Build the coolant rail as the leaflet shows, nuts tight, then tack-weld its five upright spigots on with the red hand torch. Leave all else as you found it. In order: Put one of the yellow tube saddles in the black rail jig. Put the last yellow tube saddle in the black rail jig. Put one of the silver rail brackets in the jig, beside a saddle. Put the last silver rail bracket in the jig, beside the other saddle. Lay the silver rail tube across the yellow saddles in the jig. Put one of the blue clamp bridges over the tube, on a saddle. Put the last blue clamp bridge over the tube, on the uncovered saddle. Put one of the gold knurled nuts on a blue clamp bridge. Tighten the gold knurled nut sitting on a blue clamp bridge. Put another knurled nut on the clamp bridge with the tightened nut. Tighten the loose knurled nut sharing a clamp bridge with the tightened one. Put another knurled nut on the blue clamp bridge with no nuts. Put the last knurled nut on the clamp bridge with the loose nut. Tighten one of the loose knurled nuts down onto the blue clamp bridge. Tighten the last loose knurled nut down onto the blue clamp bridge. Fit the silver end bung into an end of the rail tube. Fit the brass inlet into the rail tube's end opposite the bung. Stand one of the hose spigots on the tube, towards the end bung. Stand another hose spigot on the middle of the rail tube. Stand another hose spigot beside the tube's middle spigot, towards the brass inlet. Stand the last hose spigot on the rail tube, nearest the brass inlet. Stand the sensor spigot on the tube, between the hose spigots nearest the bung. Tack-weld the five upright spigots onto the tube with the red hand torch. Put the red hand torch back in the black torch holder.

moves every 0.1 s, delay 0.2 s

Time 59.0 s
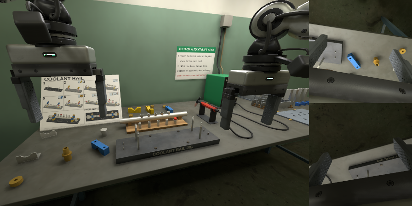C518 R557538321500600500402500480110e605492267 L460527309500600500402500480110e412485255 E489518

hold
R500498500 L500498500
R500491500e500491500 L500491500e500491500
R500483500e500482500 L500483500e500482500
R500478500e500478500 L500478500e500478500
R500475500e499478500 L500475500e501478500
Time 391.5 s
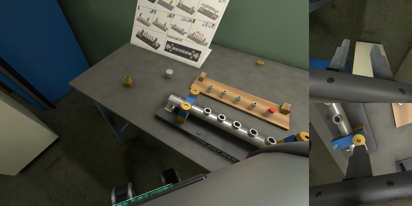C553 R589559279494600497573507568000e616514214 L397546284492599506438500421038e373519220 E483554

R500500500496556498500e499497499
R500500500496556498500e501502500
R500500500497555498500e499500500
R500500500497555498500e499500500
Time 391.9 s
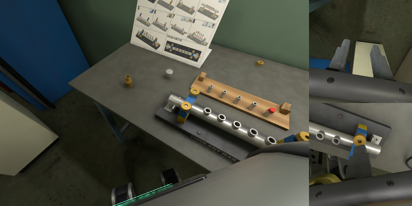C553 R589559279493600496599506488000e616514214 L397546284492599506438500421038e374519220 E483554

R500500500496556498500e501502501
R500500500496556498500e499497500
R500500500496556498500e499497500
R500500500496556498500e501501501
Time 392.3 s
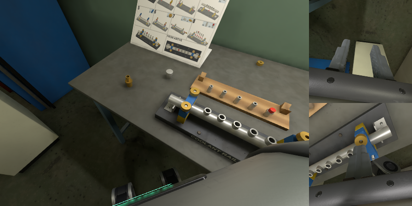C553 R589559279493600497556501417000e616515214 L397546284492599506438500421038e373519220 E483554

R500500500496556498500e500499501
R500500500496556498500e500500500
R500500500496556498500e497493498
R500500500497552498500
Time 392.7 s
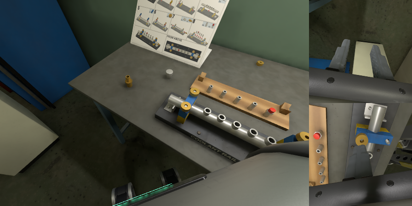C553 R589559279493600496474495404000e616514214 L397546284492599506438500421038e373519220 E483554

R500499500498532499500
hold
R500500500500501500500
hold
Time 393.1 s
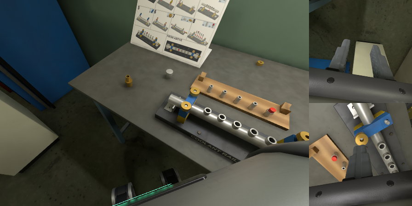C553 R589559279493600496423493436000e614508212 L397546284492599506438500421038e374519220 E483554

R500500500500500500536
hold
hold
hold
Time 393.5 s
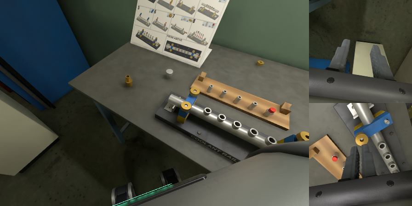C553 R589559279493600496423493436022e613508212 L397546284492599506438500421038e374519220 E483554

R500500500500496500500
R500501500502476501500e506515504
R500501501503455502500
R500501500503446502500e511525508
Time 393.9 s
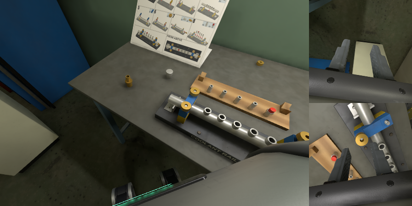C553 R590559279494600496428493431036e614508212 L397546284492599506438500421038e374519220 E483554

R500500500504444502500
R500500500504444502500
R500500500504445501500e507522509
R500500500504445502500
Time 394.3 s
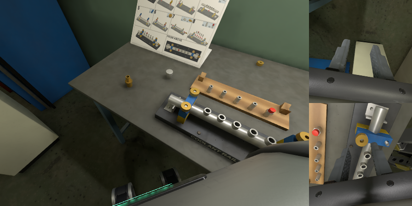C553 R589559279493600496492496400036e618519215 L397546284492599506438500421038e373519220 E483554

R500500500503444502500e503508505
R500500500503444502500e501499500
R500500500504444502500e500501499
R500500500504444502500e500500498
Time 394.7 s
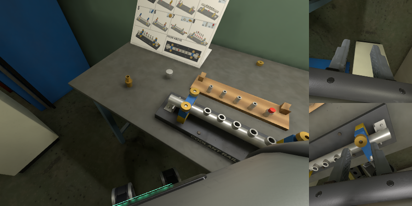C553 R589559279493600496577503436036e620526218 L397546284492599506438500421038e373519220 E483554

R500500500504444502500e500501500
R500500500504445502500e499499500
R500500500504445502500e499498499
R500500500504444502500
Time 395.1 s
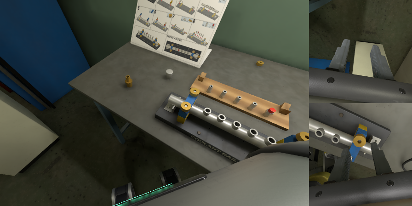C553 R589559279494600496598507517036e620527218 L397546284492599506438500421038e374519220 E483554

R500500500503444502500e501501501
R500500500503444502500e500496498
R500500500504444502500e499498498
R500500500504444502500e499498500
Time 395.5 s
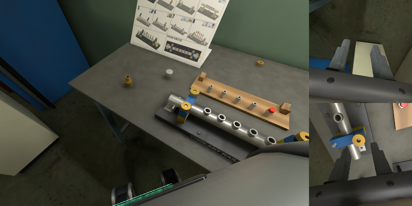C553 R589559279494600496551507586036e620527219 L397546284492599506438500421038e373519220 E483554

R500500500503444502500e502504501
R500500500503444502500e501501499
R500500500504445502500e499499500
R500500500504445502500e500502501
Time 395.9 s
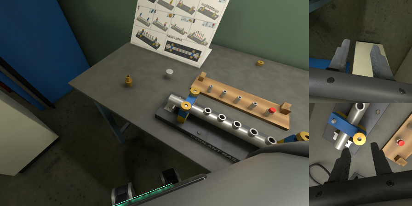C553 R589559279494600496468502595036e620527219 L397546284492599506438500421038e374519220 E483554

R500500500503444502500e500497499
R500500500503444502500
R500500500503448502500
R500500500502468502500
